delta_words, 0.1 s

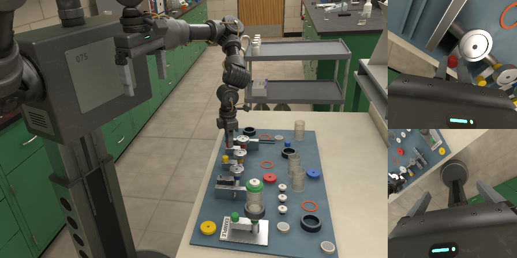R -135 242 722, 0 100 0, -55 0 -83, 110. L 86 665 1127, 0 100 -1, 20 0 -98, 22. Camera 738, -4 46 89, 100 9 0

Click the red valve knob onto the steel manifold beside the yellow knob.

R right 0 L left 1 up 1 away 1 tipaway 0 close 11
